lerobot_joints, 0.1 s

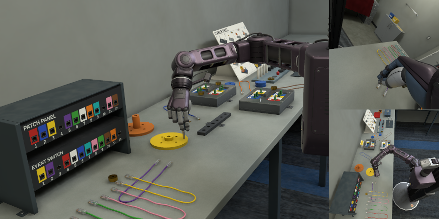R joints 91 50 -94 94 124 -68 -65, 468 -132 111, -1 1 -100, -19 98 1, 0, tips 13 35 105, 20 42 105, 5 42 105, -9 34 53, -18 33 48. Torso joints 643. Base. Camera 66 858 529, 40 -86 -32, -91 -40 -8
{"j1.pos": 90.9, "j2.pos": 50.3, "j3.pos": -94.2, "j4.pos": 93.6, "j5.pos": 123.9, "j6.pos": -68.3, "j7.pos": -65.0, "grip.pos": 0, "thumb_x.pos": 12.7, "thumb_y.pos": 34.5, "thumb_z.pos": 104.8, "index_x.pos": 20.1, "index_y.pos": 41.6, "index_z.pos": 105.3, "middle_x.pos": 5.5, "middle_y.pos": 41.7, "middle_z.pos": 105.3, "ring_x.pos": -8.7, "ring_y.pos": 34.0, "ring_z.pos": 52.8, "little_x.pos": -17.7, "little_y.pos": 33.0, "little_z.pos": 47.7, "t1.pos": 643.0, "forward.pos": 0.0, "left.pos": 0.0, "turn_left.pos": 0.0}

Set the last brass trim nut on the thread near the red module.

{"j1.pos": 90.9, "j2.pos": 50.3, "j3.pos": -94.2, "j4.pos": 93.5, "j5.pos": 123.9, "j6.pos": -68.3, "j7.pos": -65.0, "grip.pos": 0, "thumb_x.pos": 12.7, "thumb_y.pos": 39.5, "thumb_z.pos": 102.7, "index_x.pos": 19.0, "index_y.pos": 40.1, "index_z.pos": 104.6, "middle_x.pos": 5.3, "middle_y.pos": 40.4, "middle_z.pos": 104.5, "ring_x.pos": -8.7, "ring_y.pos": 34.0, "ring_z.pos": 51.7, "little_x.pos": -17.6, "little_y.pos": 34.0, "little_z.pos": 46.6, "t1.pos": 643.0, "forward.pos": 0.0, "left.pos": 0.0, "turn_left.pos": 0.0}
